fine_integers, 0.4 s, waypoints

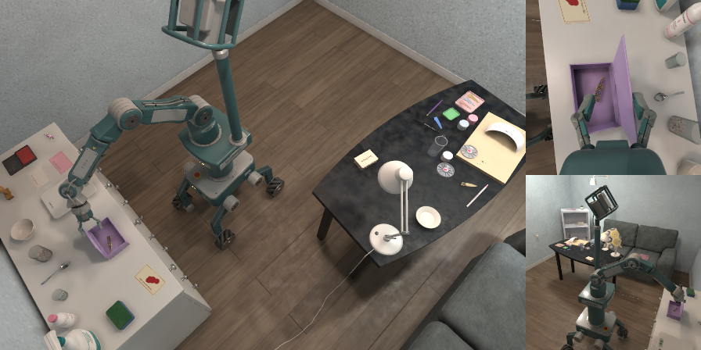R 693 64 931, 34 54 -77, 94 -18 29, 52. Base. Camera 516 921 2202, -32 -35 -88, -66 75 -5
69275,6424,93105,-20678,-18883,-9645,5223,0,0,0

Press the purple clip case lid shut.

66453,6647,89592,-20673,-18891,-9620,5170,-7,-20,0
